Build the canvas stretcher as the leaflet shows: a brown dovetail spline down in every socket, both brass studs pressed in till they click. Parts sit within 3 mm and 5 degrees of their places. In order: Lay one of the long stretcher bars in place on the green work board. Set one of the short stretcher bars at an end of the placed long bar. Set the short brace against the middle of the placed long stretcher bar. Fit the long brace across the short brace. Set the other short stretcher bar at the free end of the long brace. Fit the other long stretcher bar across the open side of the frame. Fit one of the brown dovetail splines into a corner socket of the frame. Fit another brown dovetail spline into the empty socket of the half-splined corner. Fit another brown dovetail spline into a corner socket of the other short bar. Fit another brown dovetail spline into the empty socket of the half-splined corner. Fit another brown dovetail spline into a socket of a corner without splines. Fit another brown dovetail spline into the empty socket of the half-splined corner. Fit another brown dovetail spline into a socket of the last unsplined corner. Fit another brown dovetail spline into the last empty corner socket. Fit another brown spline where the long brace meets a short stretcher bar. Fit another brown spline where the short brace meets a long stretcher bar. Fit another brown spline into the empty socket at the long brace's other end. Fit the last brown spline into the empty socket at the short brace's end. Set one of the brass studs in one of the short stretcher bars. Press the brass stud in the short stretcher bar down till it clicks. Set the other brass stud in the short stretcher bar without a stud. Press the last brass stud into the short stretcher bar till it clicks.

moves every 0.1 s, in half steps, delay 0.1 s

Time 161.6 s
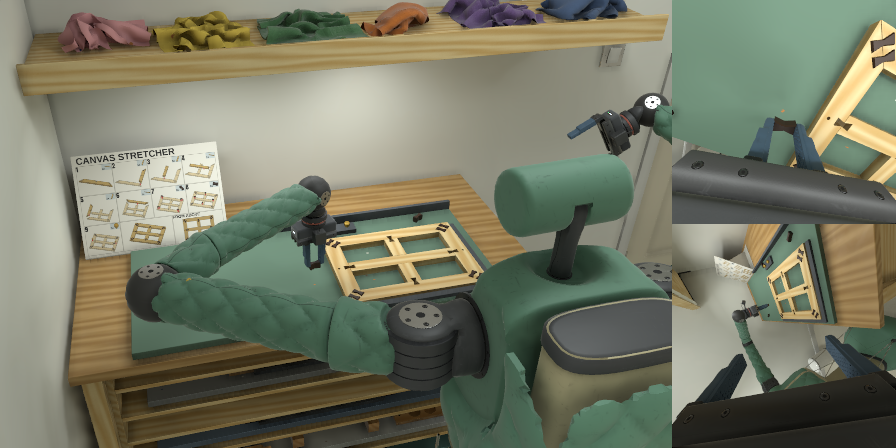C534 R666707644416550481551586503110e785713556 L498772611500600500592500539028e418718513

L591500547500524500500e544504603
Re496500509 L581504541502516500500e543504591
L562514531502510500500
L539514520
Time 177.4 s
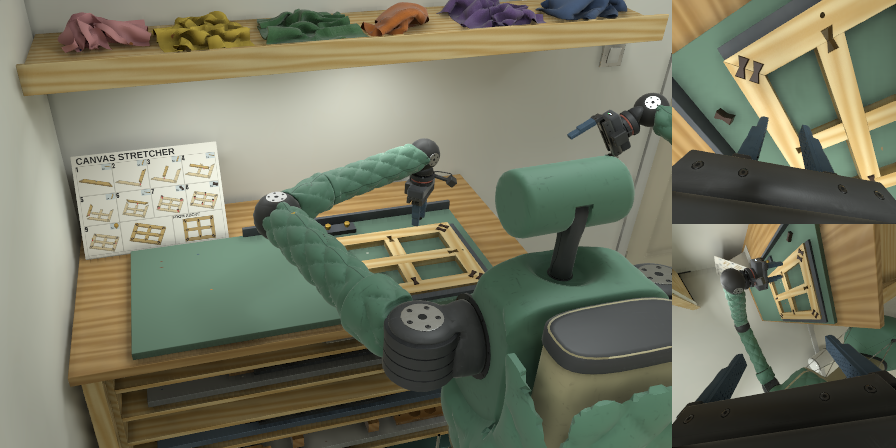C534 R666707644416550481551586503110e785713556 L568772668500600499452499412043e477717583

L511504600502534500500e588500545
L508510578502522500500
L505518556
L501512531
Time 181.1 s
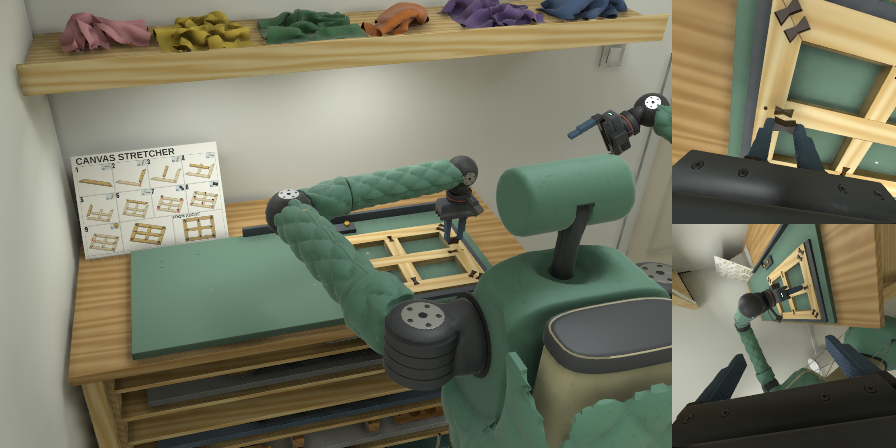C534 R666707644416550481551586503110e785712556 L591775642500600500403500474028e479718584

hold
hold
L497506497500502500500
L498516498
L498520498498500498500
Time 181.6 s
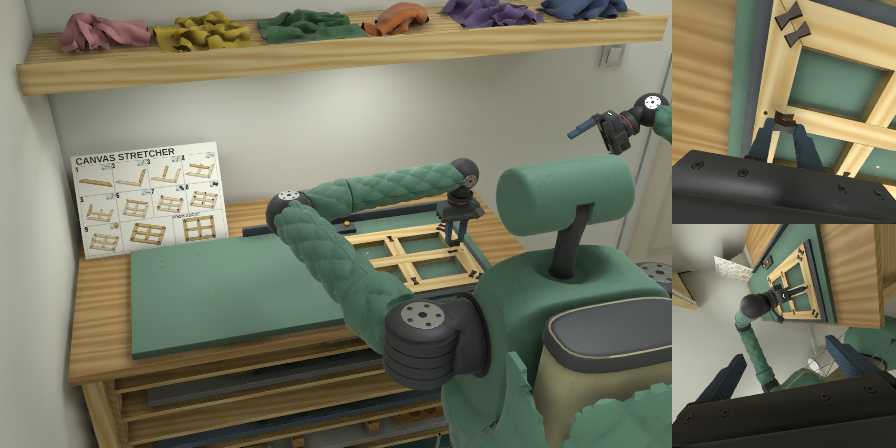C534 R666707644416550481551586503110e785712556 L592776641500600500403500474028e479719584

L500516498
L500516498500500500500
L500512498
L498506498
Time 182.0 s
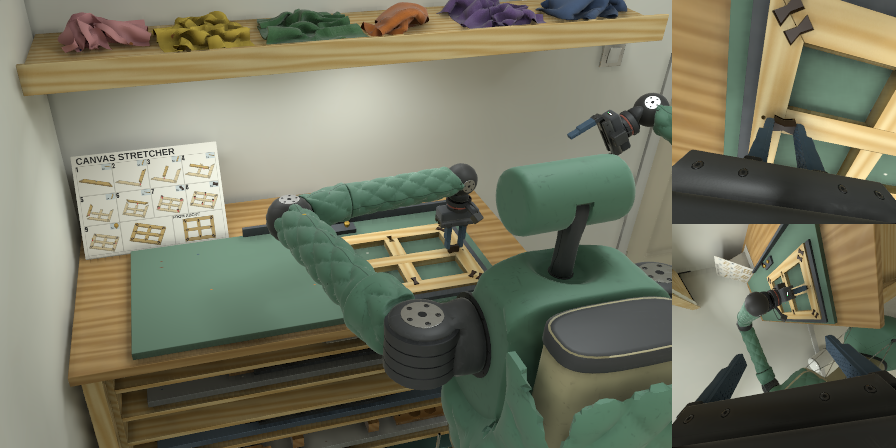C534 R666707644416550481551586503110e785712556 L592781642500600499403500474028e479722584

hold
hold
hold
L499502496
L499508496
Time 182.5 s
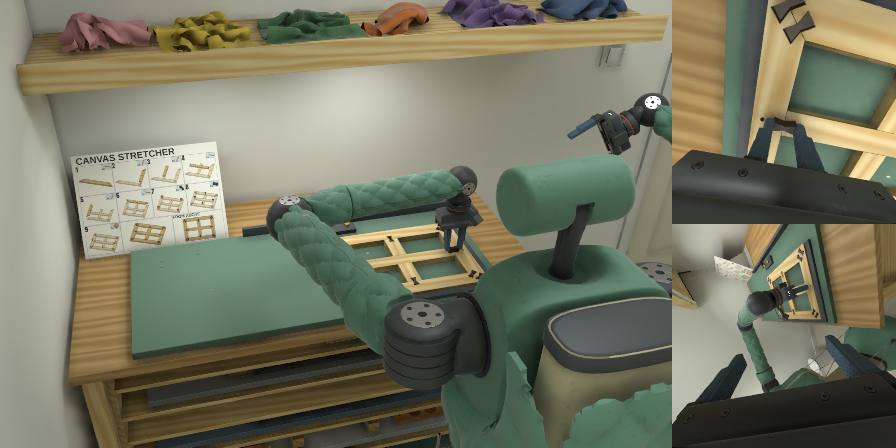C534 R666707644416550481551586503110e785712556 L592782642500600499403500474028e479722584

L500508498
L500502498500500500510
L500498498500500500508
hold
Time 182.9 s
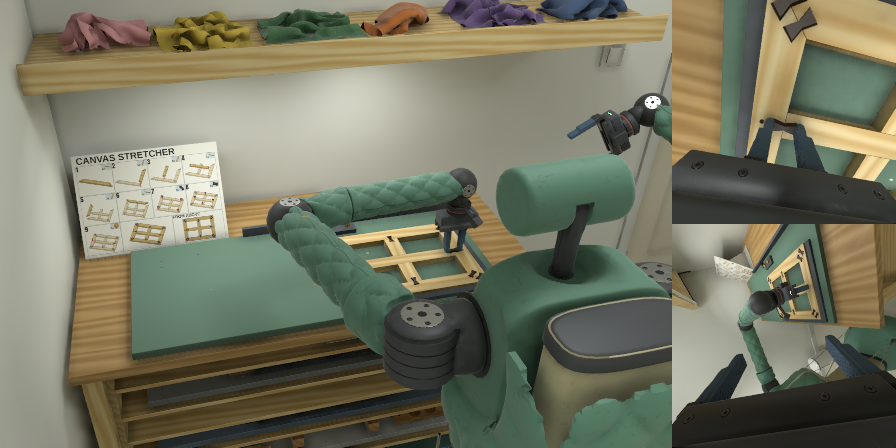C534 R666707644416550481551586503110e785712556 L592784642500600499403500474028e479723584

hold
L497492497
L498470498
L490448500500500500484
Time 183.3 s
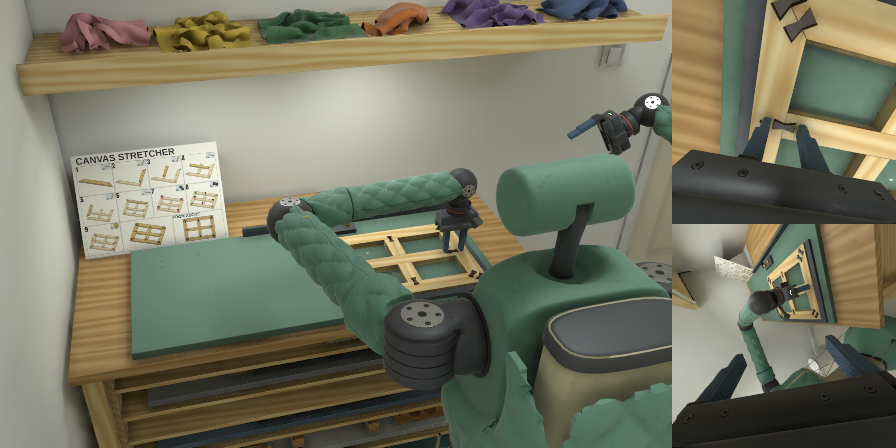C534 R666707644416550481551586503110e785712556 L592784642500600499403500474036e479723584

L459442509500496500500
L424454519500492500500e462480478
Re498502509 L401470527500488500500e450484470
L394484528502484500500e449496466
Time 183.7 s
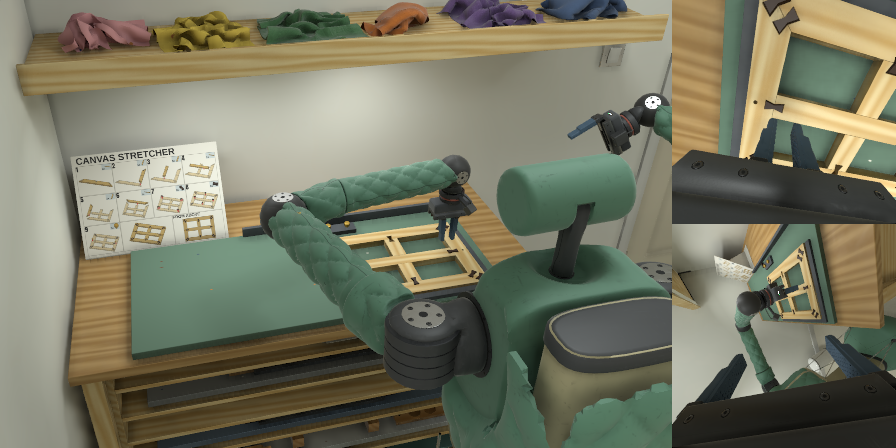C534 R666707644416550481551586503110e785711556 L581773645500600499404500471020e471717579

Re494514512 L396498528500484500500e454506468
L395494532500484500500e456500467
L396500530500484500500e460504468
Re496502509 L396494530500484500500
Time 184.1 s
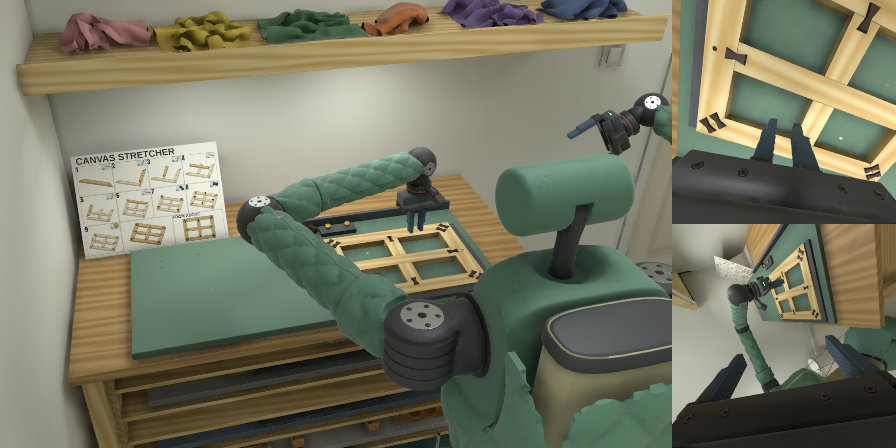C534 R666707644416550481551586503110e785712556 L559773652500600499408500460020e459717570

L396496528500484502500
L394500528500484502500
L396496530502484500500e477498479
L394498528502484500500e477496479
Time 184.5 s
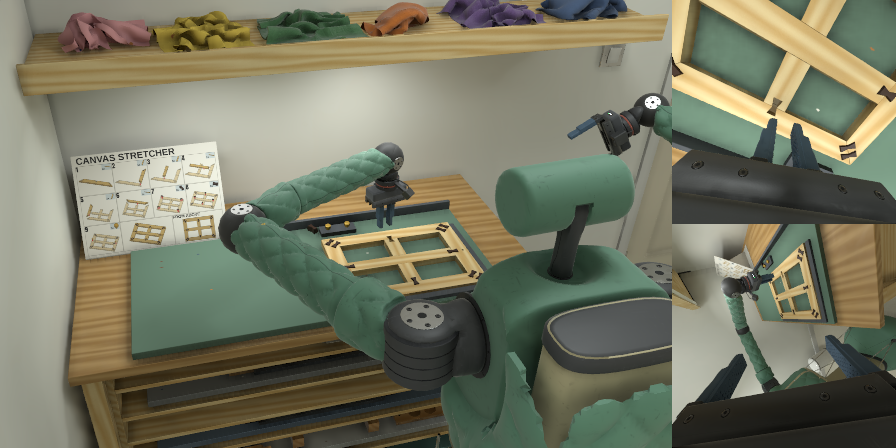C534 R666707644416550481551586503110e785712556 L540772657500600499413500450020e453717565

Re494506512 L394496528500484500500
L396498528500484500500
L396494532502484502500
L394502528500484502500
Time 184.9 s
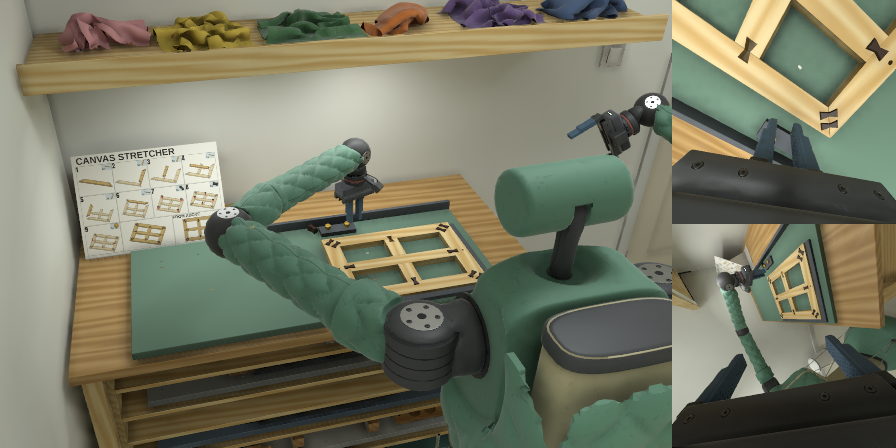C534 R666707644416550481551586503110e785712556 L515772665501600500421500439020e445716557

L400500529500486500500
L403502526500488500500
L421510520
L448514514502498502500
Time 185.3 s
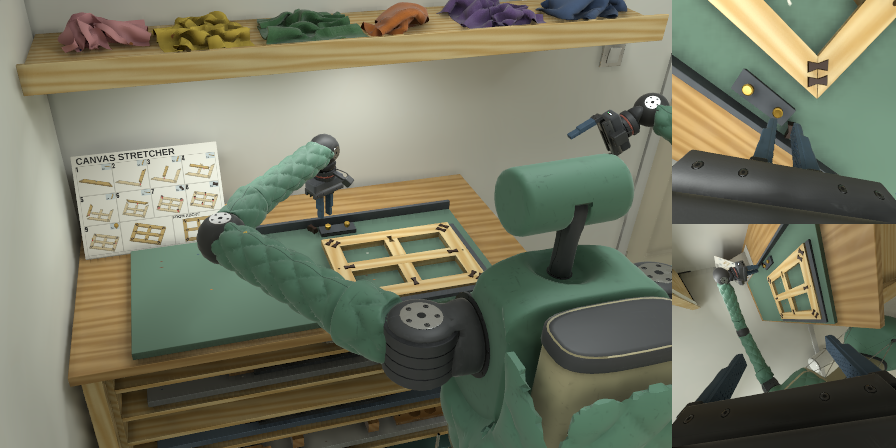C534 R666707644416550481551586503110e785712556 L496773671501600499426500432020e443717555

L475510506
L492500500
hold
hold
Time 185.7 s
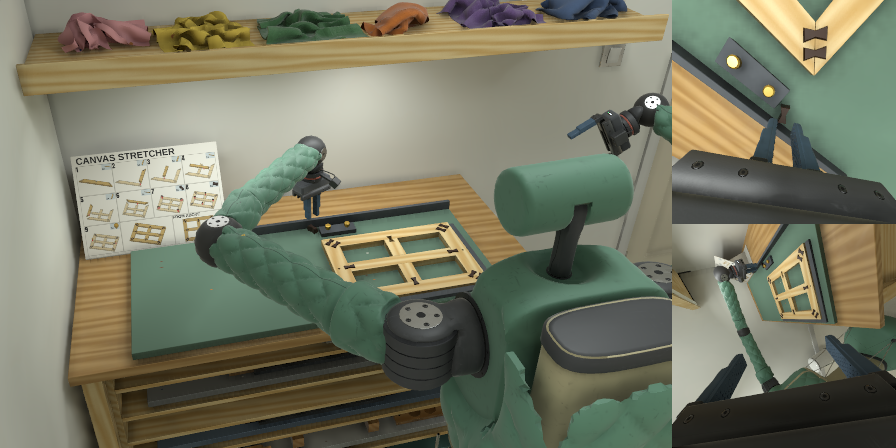C534 R666707644416550481551586503110e785712555 L489775673500600500427500432020e443718554

L500520498500498500500e514510515
Re495504513 L500540498e514516515
L499550496
L500544498
